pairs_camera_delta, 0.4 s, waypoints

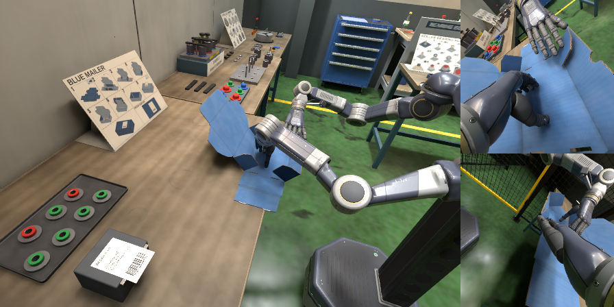R 289 -59 1153, -13 88 46, -26 42 -87, 30, tips 55 104 75, 27 144 97, 4 154 101, -18 145 97, -40 123 85. L 147 16 1011, -2 79 62, -14 61 -78, 72, tips 15 -4 124, 21 -91 126, 4 -90 125, -12 -92 121, -27 -91 108. Base. Camera 1481, 8 -79 -61

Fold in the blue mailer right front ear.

R: position x=+0 y=-21 z=+8 rotation rx=+3.4 ry=+3.4 rz=+0.7 grip=-1 thumb thumb_x=+0 thumb_y=+0 thumb_z=+0 index index_x=+1 index_y=+0 index_z=+0 middle middle_x=+0 middle_y=+0 middle_z=+0 ring ring_x=+0 ring_y=+0 ring_z=+0 little little_x=+0 little_y=+0 little_z=-1 | L: position x=-2 y=+15 z=+10 rotation rx=-1.3 ry=+0.4 rz=-0.7 grip=+7 thumb thumb_x=-1 thumb_y=-1 thumb_z=+0 index index_x=+0 index_y=+0 index_z=+0 middle middle_x=-2 middle_y=-15 middle_z=+1 ring ring_x=+0 ring_y=+0 ring_z=+0 little little_x=+0 little_y=-2 little_z=-1
